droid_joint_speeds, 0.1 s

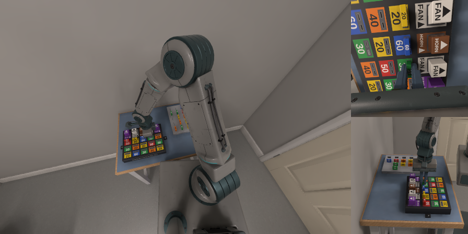R joints -25 30 24 126 -26 28 -32, 339 290 54, 0 0 -100, 98 19 0, 8. Torso joints 507. Camera -3 147 709, 59 -3 -81, -5 -100 0

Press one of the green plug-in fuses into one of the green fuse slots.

[0.00, 0.00, 0.00, 0.00, 0.00, 0.00, 0.00, 1.00, 0.000]
